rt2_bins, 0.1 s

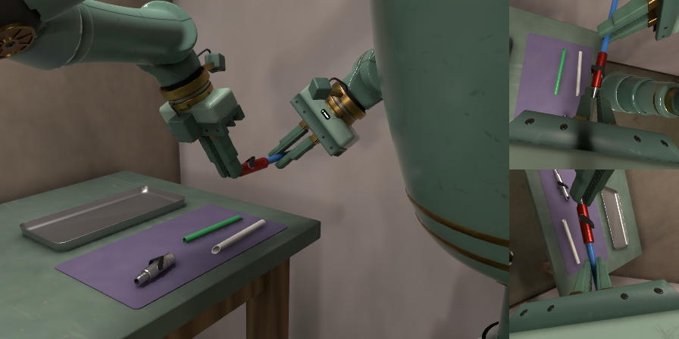R 348 257 973, 17 72 -67, 47 54 70, 10. L 264 338 980, 23 -39 -89, -68 -72 14, 12. Camera -432 314 1175, 96 -2 -27, -2 -100 0

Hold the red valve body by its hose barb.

0 126 130 128 128 128 128 253 128 128 128 128 128 128 255
